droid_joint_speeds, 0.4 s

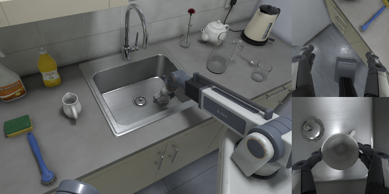R joints 47 68 83 0 -50 90, 419 -566 62, 21 -22 -95, -73 -68 0, 77, tips 0 -49 146, 12 45 147, -12 45 147. L joints 4 112 27 0 -92 90, 548 205 422, 34 2 -94, 7 -100 0, 126, tips 0 75 145, 12 -74 147, -12 -74 147. Torso joints 715. Camera 372 257 1003, 11 -64 -76, -96 -28 9

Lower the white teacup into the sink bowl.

[0.00, -0.04, 0.012, 0.00, 0.04, 0.00, 0.51, 0.000, 0.000, 0.000, 0.000, 0.000, 0.000, 0.000, 0.000, 0.000, 0.00, 0.00, 0.001, 0.00, 0.00, 0.00, 0.00, 0.000, 0.000, 0.000, 0.000, 0.000, 0.000, 0.000, 0.000, 0.000, 0.000]
